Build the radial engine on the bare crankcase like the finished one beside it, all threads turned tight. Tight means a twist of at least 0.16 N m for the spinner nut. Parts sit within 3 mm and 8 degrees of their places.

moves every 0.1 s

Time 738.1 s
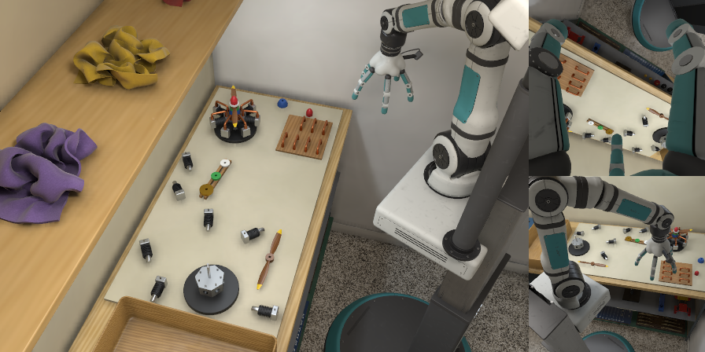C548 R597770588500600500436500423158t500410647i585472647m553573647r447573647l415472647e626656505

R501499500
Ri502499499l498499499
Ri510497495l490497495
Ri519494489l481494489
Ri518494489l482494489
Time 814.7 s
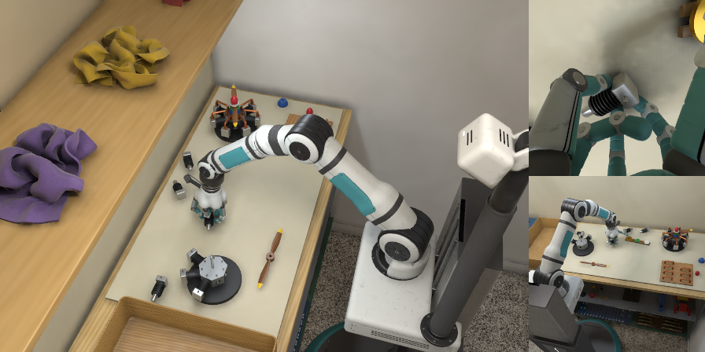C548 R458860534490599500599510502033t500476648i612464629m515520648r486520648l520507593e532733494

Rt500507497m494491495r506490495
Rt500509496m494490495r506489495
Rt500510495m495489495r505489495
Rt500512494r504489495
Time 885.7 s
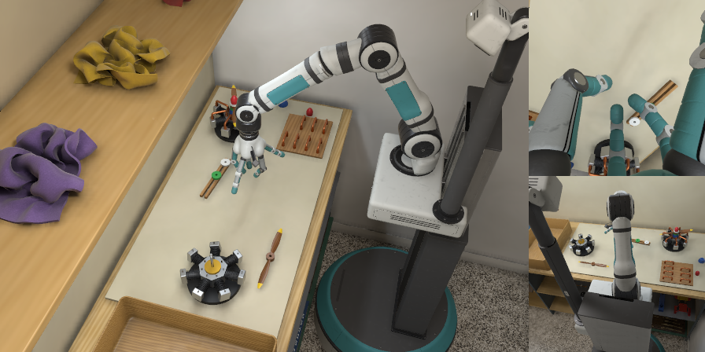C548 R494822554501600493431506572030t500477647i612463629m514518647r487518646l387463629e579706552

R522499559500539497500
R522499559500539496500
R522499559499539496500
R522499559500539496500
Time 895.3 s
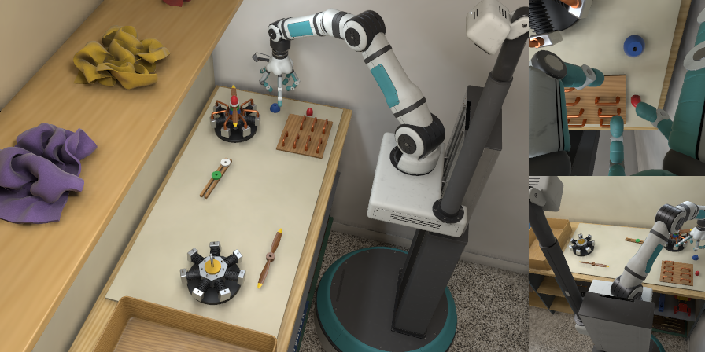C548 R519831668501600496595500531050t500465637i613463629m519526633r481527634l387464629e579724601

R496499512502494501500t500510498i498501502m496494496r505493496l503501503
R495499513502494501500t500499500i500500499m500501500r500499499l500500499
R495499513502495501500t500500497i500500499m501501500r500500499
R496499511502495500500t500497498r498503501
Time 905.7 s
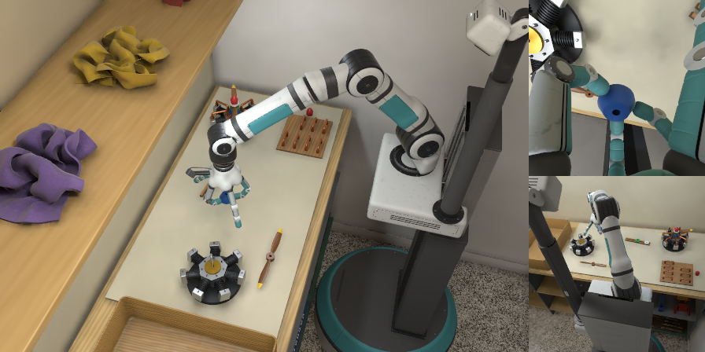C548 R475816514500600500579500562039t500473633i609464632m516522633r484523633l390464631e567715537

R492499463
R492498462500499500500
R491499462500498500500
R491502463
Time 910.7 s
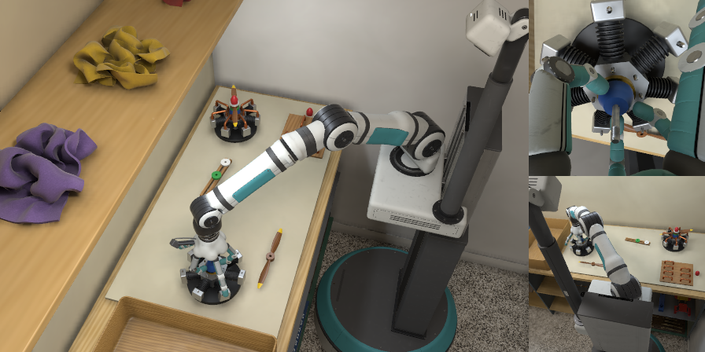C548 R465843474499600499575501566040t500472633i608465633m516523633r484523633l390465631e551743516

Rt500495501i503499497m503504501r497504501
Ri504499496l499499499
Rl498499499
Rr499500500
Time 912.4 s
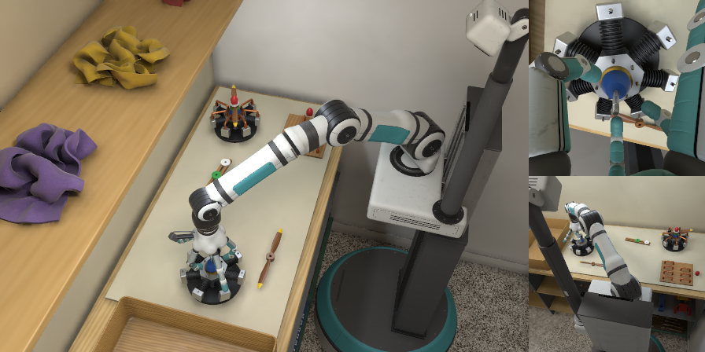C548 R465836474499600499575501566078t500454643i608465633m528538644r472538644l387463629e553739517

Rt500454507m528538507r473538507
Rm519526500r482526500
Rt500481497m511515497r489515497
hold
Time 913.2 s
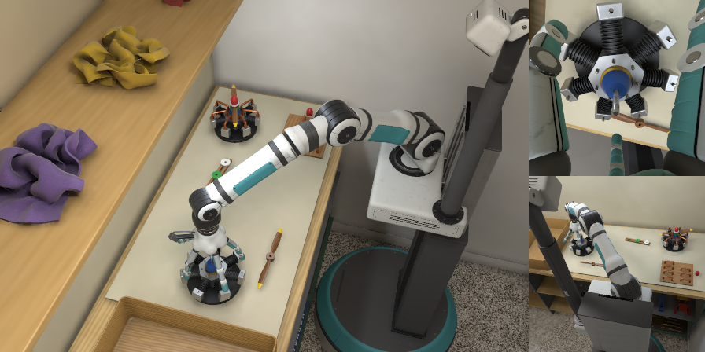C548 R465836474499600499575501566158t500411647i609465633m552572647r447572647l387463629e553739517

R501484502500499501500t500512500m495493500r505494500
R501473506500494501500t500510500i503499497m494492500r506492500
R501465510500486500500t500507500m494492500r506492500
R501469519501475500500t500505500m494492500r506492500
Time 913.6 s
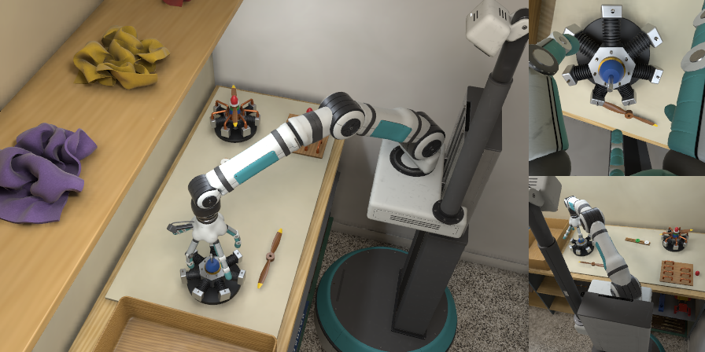C548 R465824477499600499564501576135t500426647i611464631m544561647r455562647l387463629e555734519

R501481526501466501500t500504500m494491500r506492500
R501491530501461500500t500504500m493491500r506492500
R500496532501458500500t500506500m493491500r506492500
R500499533501456500500t500507500m493491500r506492500
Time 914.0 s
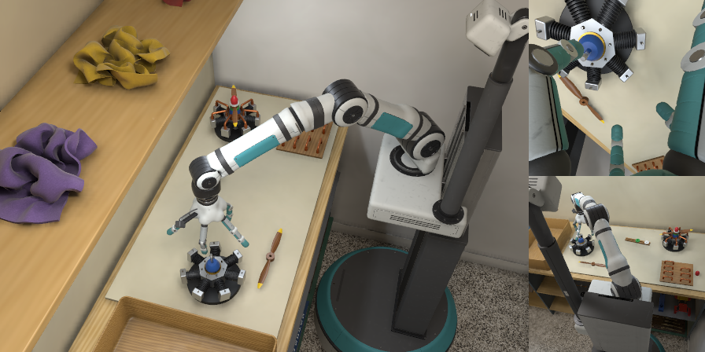C548 R464820491498600500510500599114t500432647i611464631m537551647r462553647l387463629e557729525

R500499533501456501500t500507500m494491500r506492500
R501499532501456501500t500507500m493490500r506491500
R501498532502456500500t500508500m493490500r506491500
R500499533502456500500t500508500m493490500r506491500
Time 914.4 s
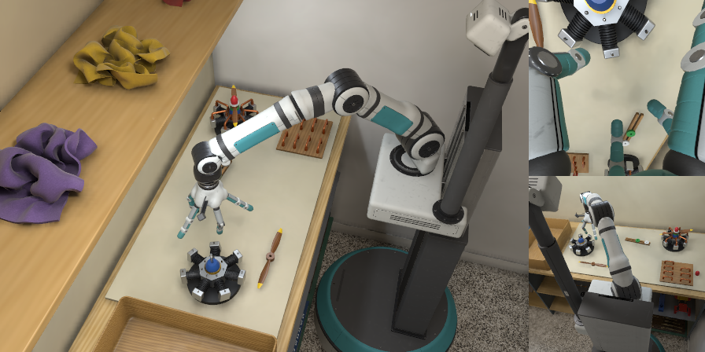C548 R464820504498600501447498584091t500441647i611464631m529540647r469543647l387463629e558725531

R500499533502457500500t500508500m493490500r507491500
R501499532502457500500t500509500m493490500r507490500
R500498532502456500500t500510500m494491500r507490500
R500498532502456500500t500511500m497495500
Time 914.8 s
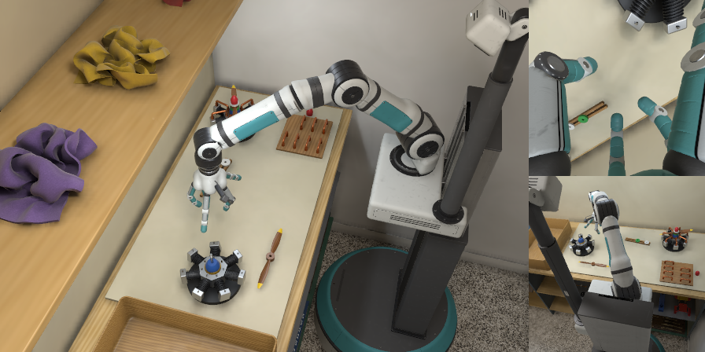C548 R463820518497600501406497534065t500453647i611464631m521529647r477532647l387463629e559722537

R500499532501456500500t500511499m498497499r504495499
R501499533502456500500t500511499r503496499
R501499533502456500500t500506500m499499500
R500498532502457500500t500504500
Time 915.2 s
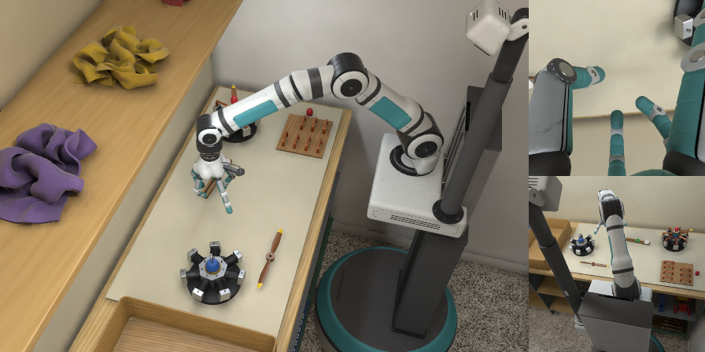C548 R463820532496600501405497469053t500464646i611464631m520527646r480527647l387463629e560721542

R500499532502457500500t500501500m499499500r501498500
R501499532502456500500t500508498i500499500m495494498r505494498l502501502
R501499532503456500500t500502500i502499498m499500500r500500501l500500499
R500499532503456500500t500504499i501499499m498497499r502497499l501500500
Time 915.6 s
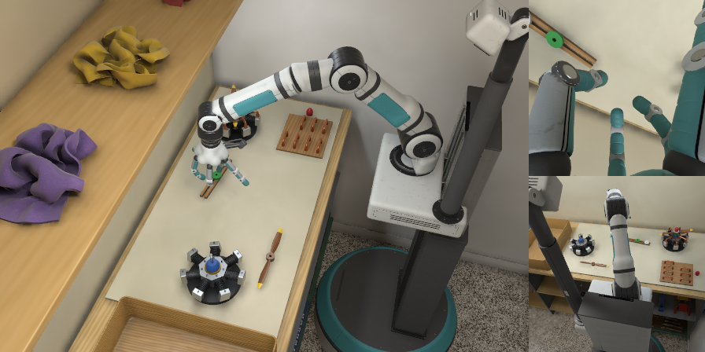C548 R462820546495600502444499417045t500468646i612464630m517524646r482525646l389464630e560720548

R500499532503456500500t500498501i502500498m502503501r498503501l499499499
R500499532502457500500i501500499
R501500532503457499500
R501508532503456499500i502499498
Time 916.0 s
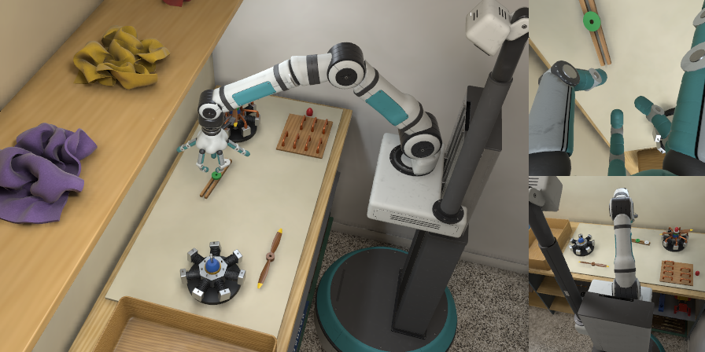C548 R461821560495600502506503400049t500467646i611464631m519526647r481526647l387463629e560720553

R500518532503456500500
R500531533503456500500
R500542532503457500500i501500499
R501547530503459499500
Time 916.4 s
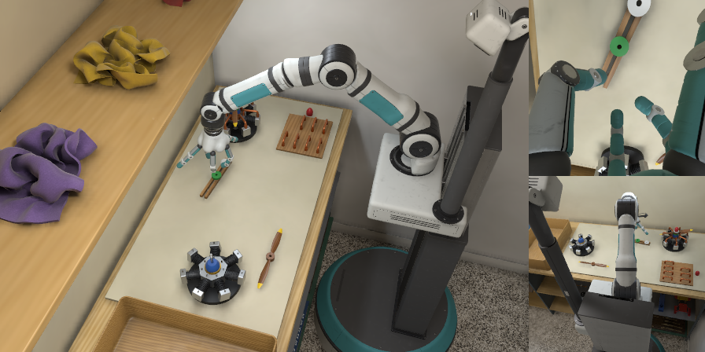C548 R461834572494600503559505419049t500467646i613463629m519527647r481527647l387463629e555726559

R501545528503463499500
R501534521502472500500
R501522513501482501500i502499498
R502509506501491501500
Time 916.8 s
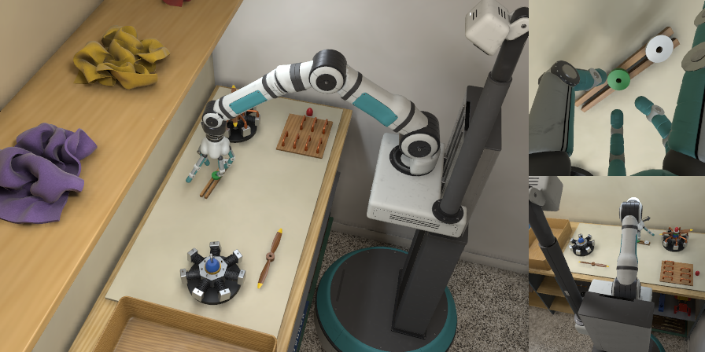C548 R460850581494600503588507453049t500467646i612464630m519527647r481527647l387463629e550733564

R502503502
R501499501500500500500i500500499
hold
R501499501
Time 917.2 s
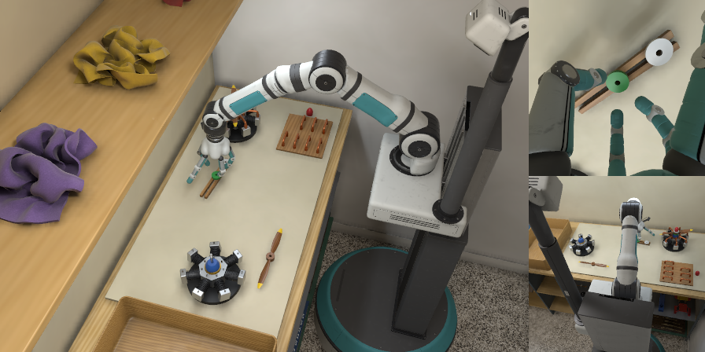C548 R461850582494600503588507454049t500467646i612464629m519527647r481527647l387463629e550734564

R501505500
R501511500i500500501
R501515500
R501515501i500500501
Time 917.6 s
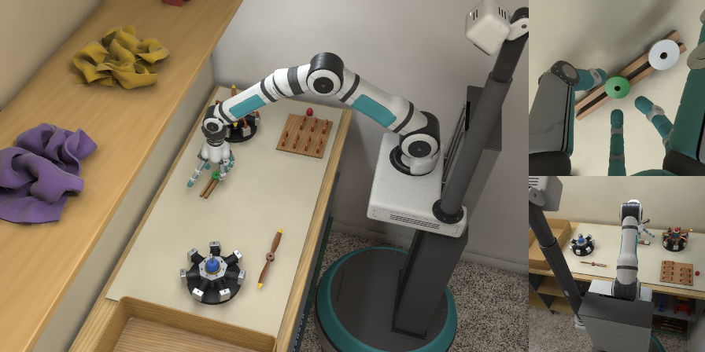C548 R461856581494600503588507454049t500467646i613463629m519527647r481527647l387463629e548736564

R502513501
R502510501
R502507500i501500499
R501504500
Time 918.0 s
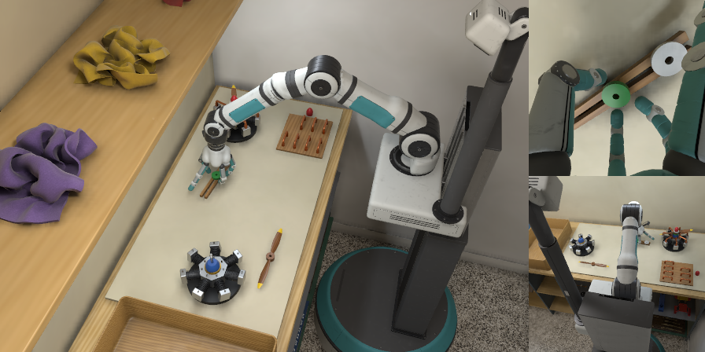C548 R461860581494600503588507454049t500467646i611464631m519527647r481527647l387463629e547738565

hold
R501499501i502499498
hold
hold
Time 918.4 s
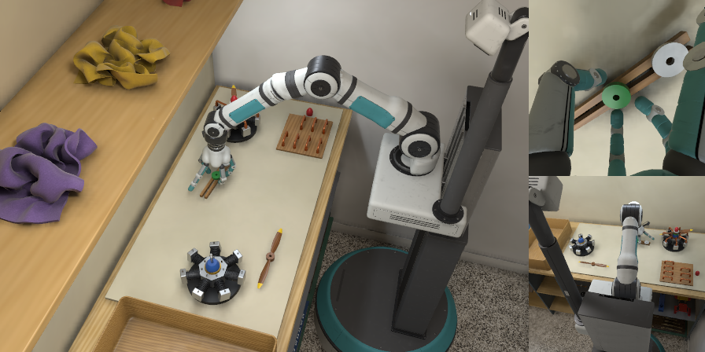C548 R461860582494600503588507454049t500467646i613463629m519527647r481527647l387463629e547739565

Rt500501500m499499500r501498500
Rt500505500m497496500r503496500
Rr503495500
Rt500505500m497496500r503495500
Rt500505500m497496500r503495500
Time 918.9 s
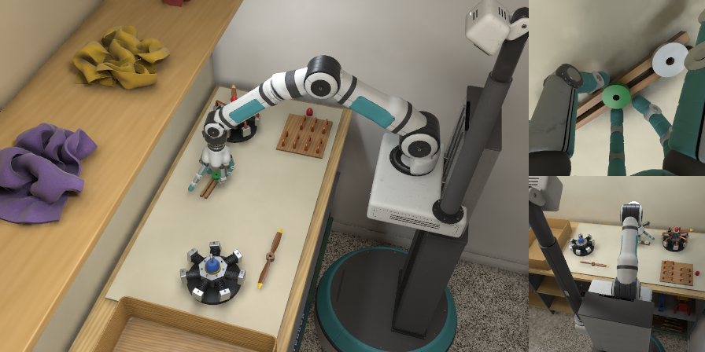C548 R461860582494600503588507454040t500472646i613463629m516523647r484522647l387463629e547739565

Rt500505500m497496500r503495500
Rt500505500m497496500r503495500
Rt500499500m497495500r500500499
Rt500499500m498497500
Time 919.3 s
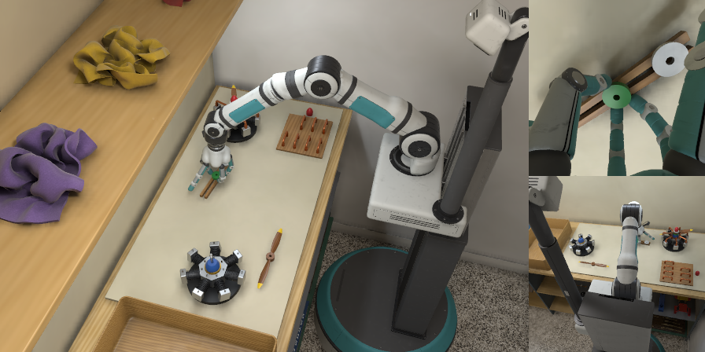C548 R461860582494600503588507454033t500476647i613463629m514520647r485520648l387463629e547739565

Rt500505498i499500501m498498498r503495498
Rt500510496i496501504m498497497r505493497l503501503
Rt500507497i493502506r505494498l506502505
Ri493503506m498496498r505493497l507503506
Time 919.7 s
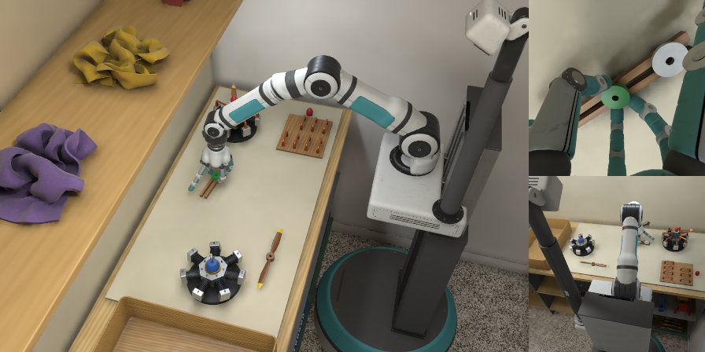C548 R461860582494600503588507454030t500477646i610464632m513518646r486520647l390464632e547739565

Ri494502505l506502505
Rt500506498i494502505m497496498r504493497l506502505
Ri494502505l506502505
hold
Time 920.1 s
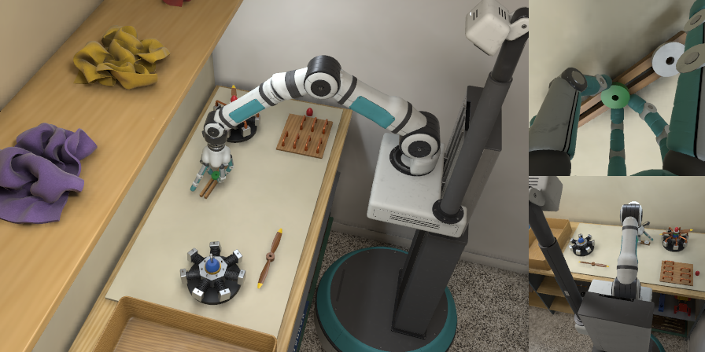C548 R461860582494600503588507454030t500476647i603467638m513517646r487519647l397466638e547739565

Rt500507497i502499498m498497499l498499498
Ri502499499l498499499
hold
Ri502500498l498500498
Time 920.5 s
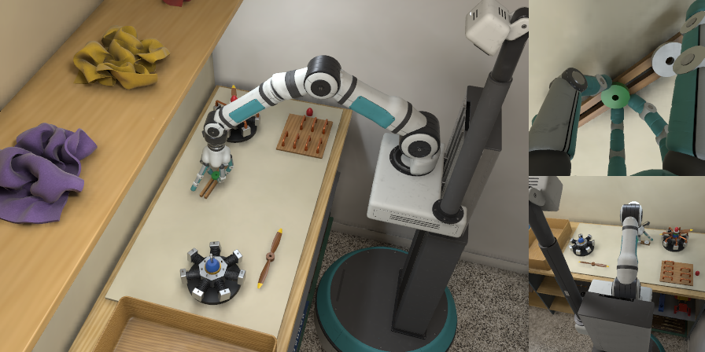C548 R461860582494600503588507454030t500476647i602467638m513518646r487519647l398467638e547739565

hold
Ri502500498m497497498l498500498
hold
hold
hold
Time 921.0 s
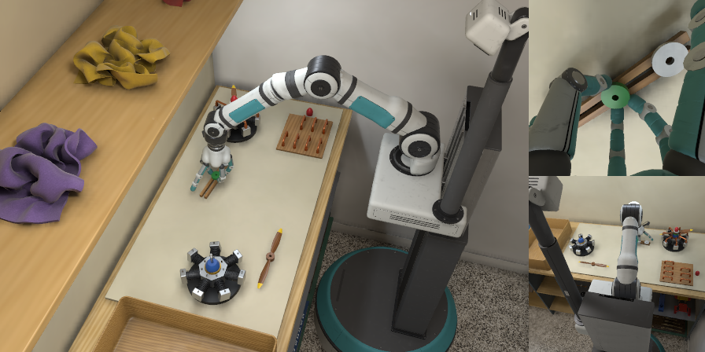C548 R461860582494600503588507454030t500476647i604467636m513518646r487519647l396466636e547739565

hold
R501492501
R501483500
R501469499500501500500
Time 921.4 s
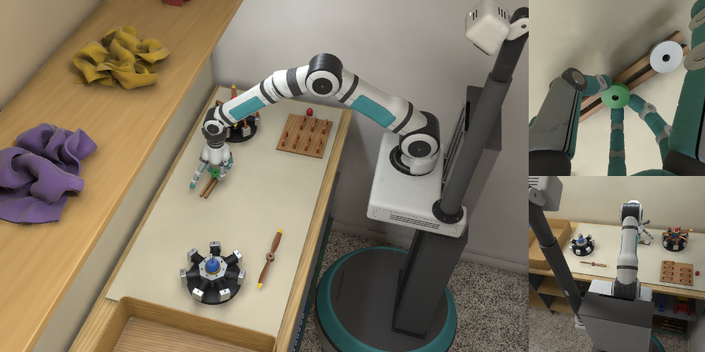C548 R461856581494600503588507454030t500476647i604467636m513518646r487519647l396466636e548737564

R502458495500502500500
R502451483499506500500
R503449469499512499500
R503449454499518499500
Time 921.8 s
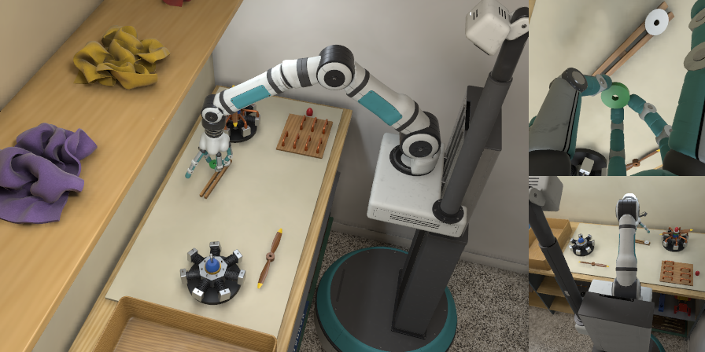C548 R461835572495600503581506442030t500476647i604467636m513518646r487519647l396466636e554727560

R503453443499521500500
R503463437500523500500
R503475437500524499500
R503488437499524500500
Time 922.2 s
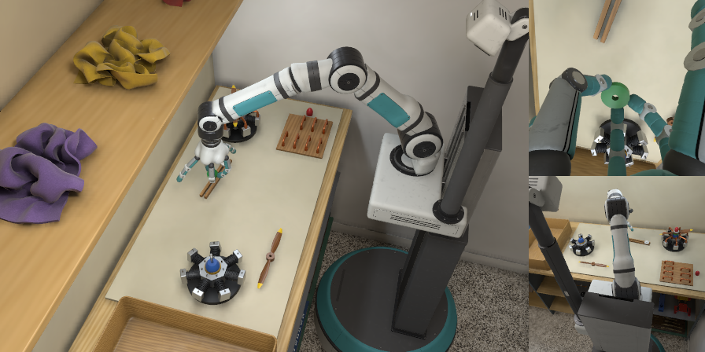C548 R462821544496600505557506418030t500476647i604467636m512518646r487519647l396466636e559720548

R503496437499524500500
R503499437499524500500
R503499437499524500500
R504499437499524501500
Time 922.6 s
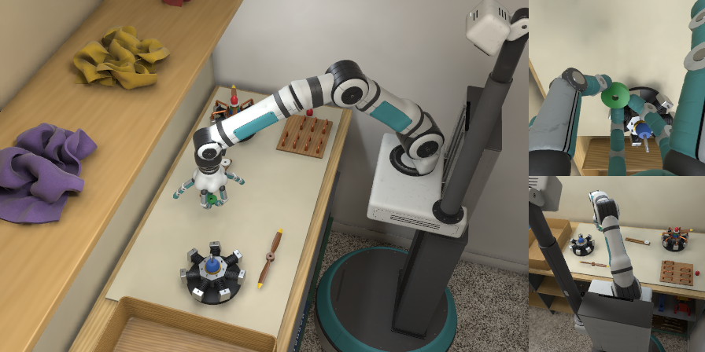C548 R463821520497600506528506404030t500476647i604467636m512518646r487519647l396466636e559723537

R504499437499524501500
R503499437499524501500
R503500438500524500500
R503501442500522500500
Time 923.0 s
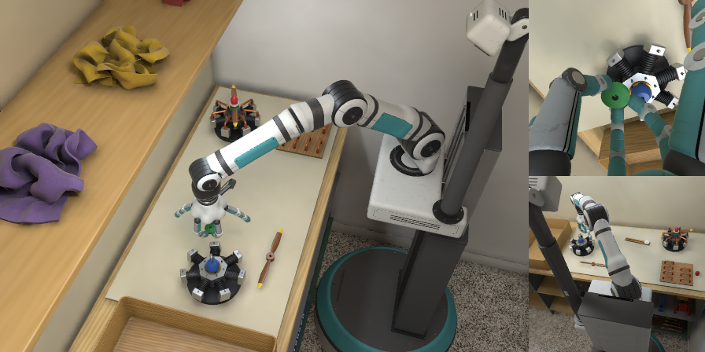C548 R465821489499600507488507401030t500476647i604467636m512518646r487519647l396466636e557729524

R503502448499520501500
R503506463499514501500
R503510478500509500500
R502507491
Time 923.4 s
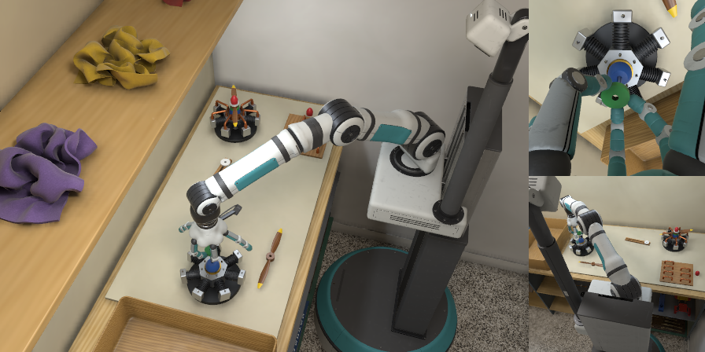C548 R465825474500600507469507405030t500476647i604467636m512518646r487519647l396466636e554737516

hold
R501498501499500501500
hold
hold
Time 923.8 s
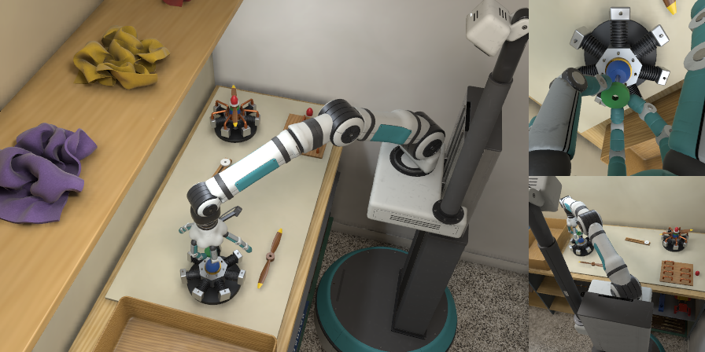C548 R465825474499600506469506405030t500476647i604467636m512518646r487519647l396466636e554738516

R502502500500500501500
R502505500501500502500
R502505501
R501504501500500501500
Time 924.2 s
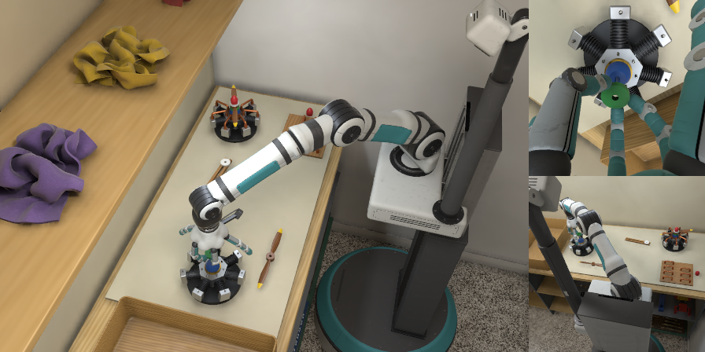C548 R465827474497600507469506405030t500476647i604467636m512518646r487519647l396466636e555737515

R501504501
R502504501
R502502501
hold
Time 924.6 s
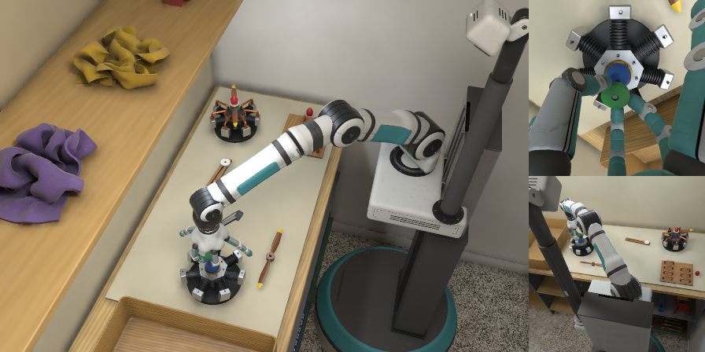C548 R465829474497600507469506405030t500476647i604467636m512518646r487519647l396466636e555738515

hold
R501506501
R501512501
R501515501
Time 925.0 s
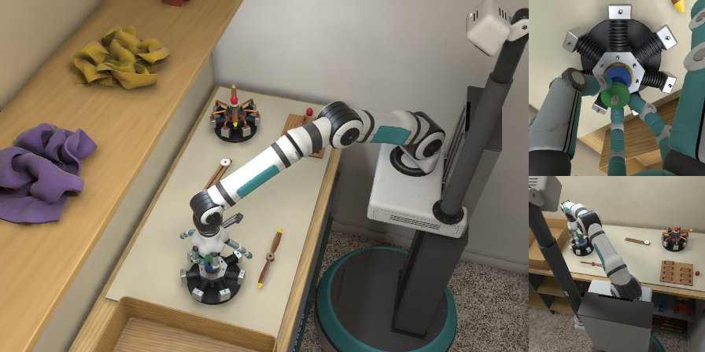C548 R465832474497600507469506405030t500476647i604467636m512518646r487519647l396466636e554739515

R501512501
R502509501
R502506501
R502504501
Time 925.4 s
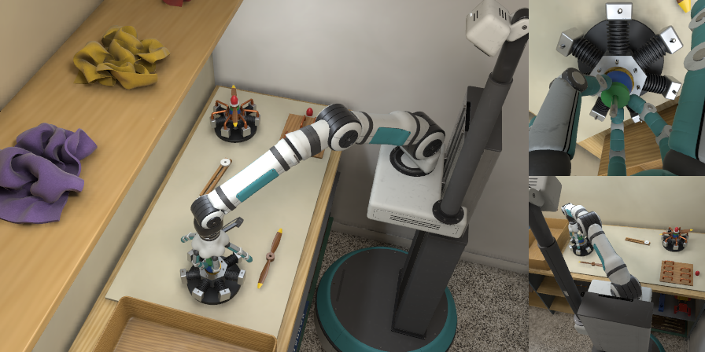C548 R465837474497600507469506405030t500476647i604467636m512518646r487519647l396466636e553741515

hold
R501500500
hold
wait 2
Rt500497499i502499498m501502500r499502500l498499498
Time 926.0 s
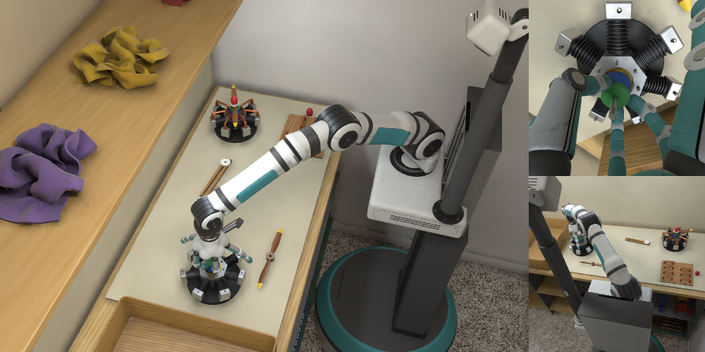C548 R465837474497600507469506405030t500476647i604467636m512518646r487519647l396466636e553741514

hold
Rt500497499m501502500
Rt500496500i503499497m502502500r498502500l497499498
Rt500496501i503499497l497499497
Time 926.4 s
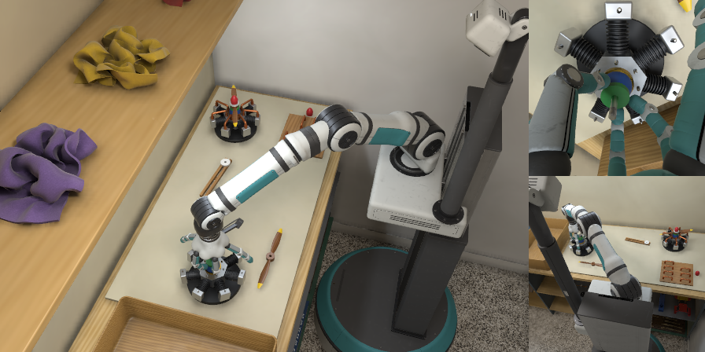C548 R465837474497600507469506405035t500472646i606466634m514520646r486521647l394465634e553741514

Ri503499497m502502500
Ri504498496m502502500r498502500
Rm502503500l496499497
Rm502503501
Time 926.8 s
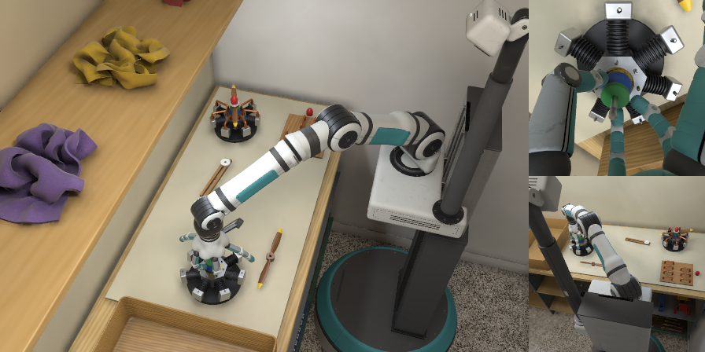C548 R465837474497600507469506405041t500470647i610464631m516522646r484523647l392465632e553741514

Rm502503501r499502500
hold
Rm501501500l499499499
R501497501
R502492501
R502485501l499500499
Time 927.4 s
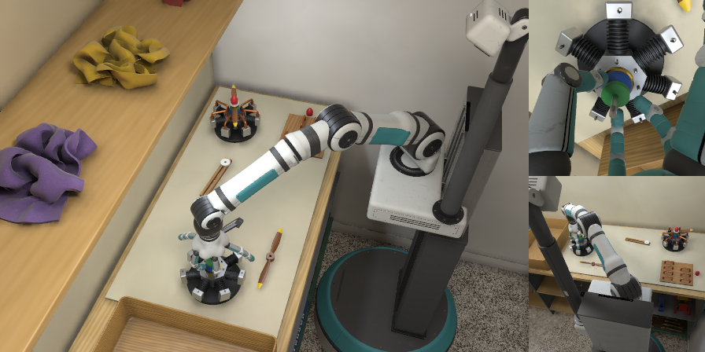C548 R465837474497600507469506405045t500469647i610464630m518525647r483525647l387463629e553740515

R502474501
R501467501
R501470500
R502481500
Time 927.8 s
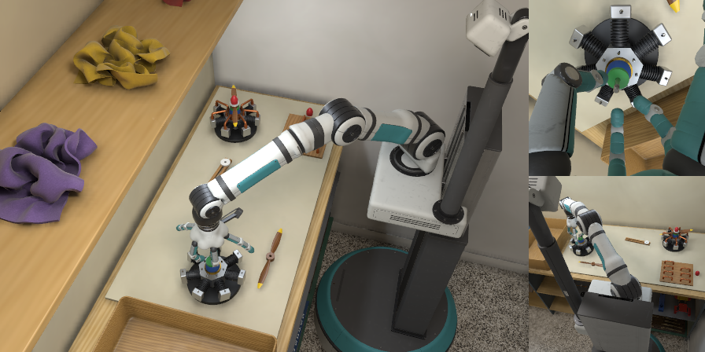C548 R465825474497600507469506405045t500469647i610464630m518525647r483525647l387463628e555737516

R502490501
hold
hold
hold
Rt500503501m499498500r501498500l503501503
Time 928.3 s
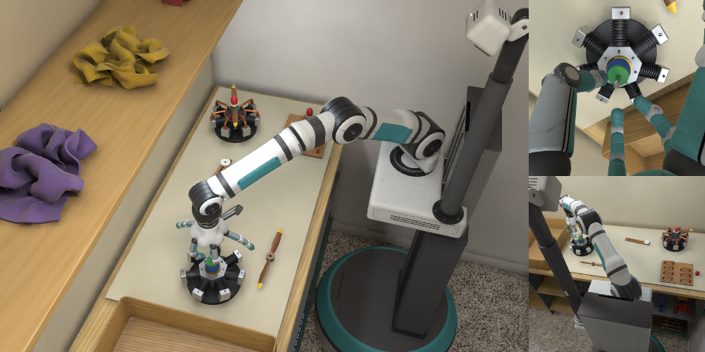C548 R466822474497600507469506405045t500469647i610464630m518525647r483525647l387463628e556736516

Rl505501504
Rt500503501
Rt500504500m498498500r501498500l505502504
Rt500505499r501498500l505502504
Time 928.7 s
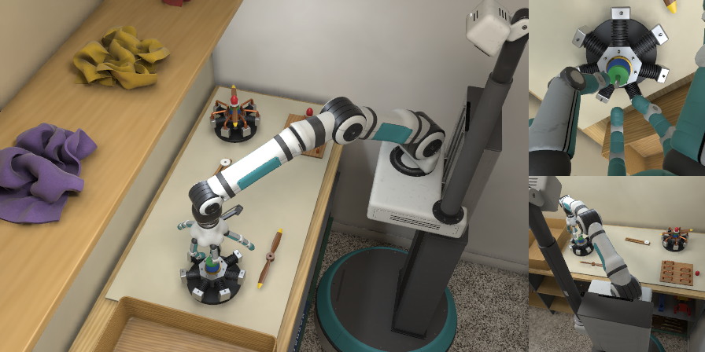C548 R466822474497600507469506405038t500474648i610464630m516522647r484523647l392465633e556736516

Rt500506499m498498500r501498500l505502504
Rt500505499r501498500l505502504
Rm499498500r501498500l505502504
Rm499498500r501498500l505502504
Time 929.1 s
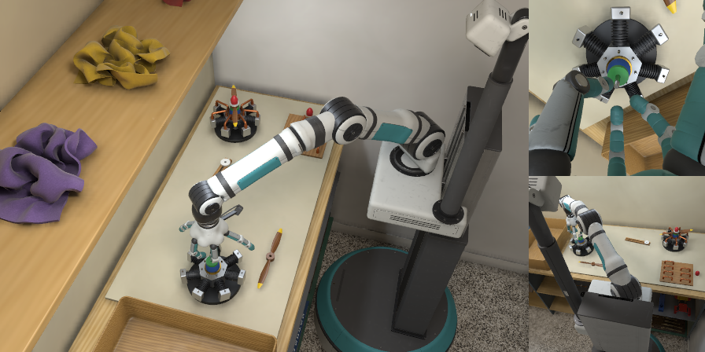C548 R466822474497600507469506405032t500479647i610464630m515521647r485521647l397467637e556736516

Rm499498500r501498500l505502503
Rm498498500r502498500l505501503
Rr502498500l505501503
Rm498497500r502497500l516505508
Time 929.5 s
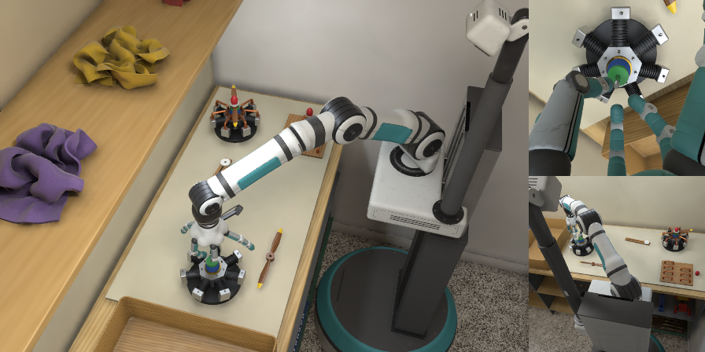C548 R466822474497600507469506405028t500480647i610464630m513518647r487518647l404469641e556736516

R504499507500502500500l516505508
R507499516500504501500l516505507
R513498531499508501500l517506505
R518498544499512501500l517506505
